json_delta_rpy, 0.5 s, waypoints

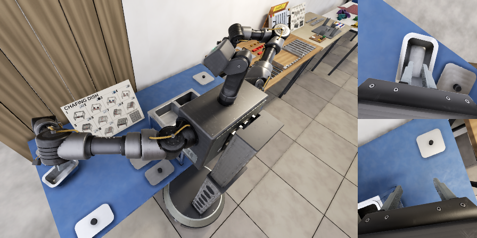R 436 -442 301, 30 -5 -95, -17 -99 0, 80. L 468 680 101, -11 28 -95, 93 36 0, 22. Base. Camera -166 466 987, 44 -44 -78, -64 -76 7

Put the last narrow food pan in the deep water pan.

{"right": {"position": {"x": 0.0, "y": 0.5, "z": 0.2}}, "left": {"position": {"x": -4.6, "y": 13.0, "z": -60.1}, "rotation": {"roll": 0.0, "pitch": -0.1, "yaw": -0.1}}, "base": {"forward": 0.1, "left": 0.0, "turn_left": 0.0}}
